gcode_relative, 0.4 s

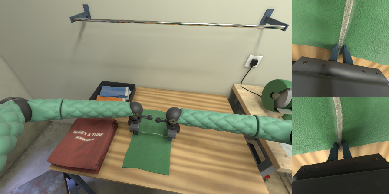R 601 -147 796, 0 0 -100, 99 -14 0, 15. L 641 59 796, 0 0 -100, -99 15 0, 15. Base. Head 0 41. Camera 147 -1 1533, 75 0 -66, 0 -100 0

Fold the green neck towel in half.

T1 G91 G1 X0.7 Y-0.8 Z0.9 A0.1 B-0.2 C0.1 S9.3
T2 G91 G1 X0.0 Y0.1 Z-1.0 A0.0 B-0.5 C0.0 S9.9
